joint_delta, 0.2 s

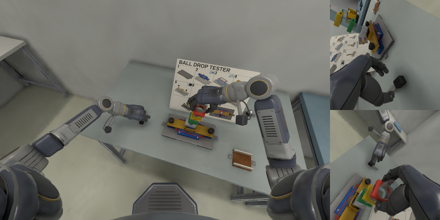R joints 58 38 -59 112 68 -90 -45, 429 -145 257, 18 6 -98, 28 95 11, 40, tips 15 18 124, 24 73 126, 6 73 125, -10 42 56, -22 42 51. L joints 55 50 -96 75 92 -49 -103, 505 137 61, 43 -9 -90, 20 98 0, 46, tips 15 -16 124, 23 -77 126, 6 -77 125, -10 -40 66, -21 -39 59. Torso joints 685. Base. Head 0 56. Camera 105 0 734, 56 0 -83, 0 -100 0

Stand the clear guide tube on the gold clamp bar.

R504491494498493504491485t502525494i499487497m500488496r500500500l501499500 L500500500500500500500501t500500500i500500500m500500500r500500499l500500500
